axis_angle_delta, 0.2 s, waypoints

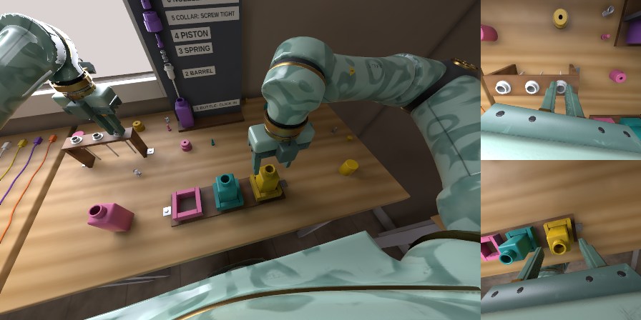R 341 -143 124, 0 0 -100, 1 -100 0, 68. L 572 244 117, 0 0 -100, -24 -97 0, 17. Base. Camera 159 -18 445, 55 -14 -82, -25 -97 0

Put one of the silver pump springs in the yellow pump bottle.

right position: 1.2 -2.6 3.3; rotation: 0.05 0.00 1.00 1.5
left position: 0.0 0.0 1.5; gripper: 1.4
base: 0.0 0.0 0.0
